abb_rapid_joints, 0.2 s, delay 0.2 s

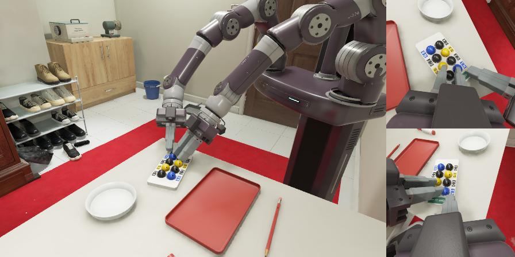R joints -7 38 62 42 82 42 -127, 568 24 808, 30 71 -64, 92 -39 0, 0. L joints -21 8 95 39 -90 18 111, 551 80 810, 66 9 -74, 12 -99 -1, 22. Torso joints 651. Camera 738 619 1193, -34 -82 -46, -93 37 3
T_ROB_R: MoveAbsJ [-7.1,37.8,61.9,41.6,81.5,42.4,-126.5], vmax, fine, tool0;
T_ROB_R: g_MoveTo 0.0;
T_ROB_L: MoveAbsJ [-20.6,7.6,95.1,38.6,-89.5,18.4,110.6], vmax, fine, tool0;
T_ROB_L: g_MoveTo 22.0;
Set_torso [650.7];

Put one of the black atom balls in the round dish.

T_ROB_R: MoveAbsJ [-7.2,36.6,69.0,32.9,77.9,42.7,-121.7], vmax, fine, tool0;
T_ROB_L: MoveAbsJ [-20.0,6.6,86.4,48.7,-90.8,18.3,111.8], vmax, fine, tool0;
T_ROB_L: g_MoveTo 19.1;
